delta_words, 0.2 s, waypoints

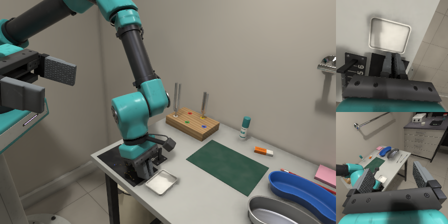R -172 141 332, 97 23 -6, -6 0 -100, 94. L -38 459 484, 25 95 -18, -60 1 -80, 8. Camera 480, 3 47 88, 100 -6 0

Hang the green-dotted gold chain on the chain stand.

R right 0 L left 1 down 3 open 1
